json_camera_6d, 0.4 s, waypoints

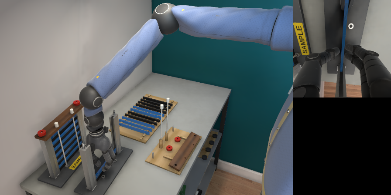R -201 299 1150, 3 85 53, 92 18 -34, 15, tips 0 -19 176, 15 18 178, -15 19 178. Base. Camera 907, -2 -86 -52
{"arm": {"position": [-0.201, 0.299, 1.150], "rotation": [0.382, -0.501, 0.777, 0.924, 0.184, -0.335], "gripper": 0.015, "thumb": [0.000, -0.019, 0.176], "index": [0.015, 0.018, 0.178], "middle": [-0.015, 0.019, 0.178]}, "base": [0.000, 0.000, 0.000]}

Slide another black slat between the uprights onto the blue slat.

{"arm": {"position": [-0.242, 0.158, 1.077], "rotation": [0.432, -0.485, 0.760, 0.901, 0.186, -0.393], "gripper": 0.017, "thumb": [0.000, -0.021, 0.176], "index": [0.015, 0.018, 0.178], "middle": [-0.015, 0.018, 0.178]}, "base": [0.000, 0.000, 0.000]}
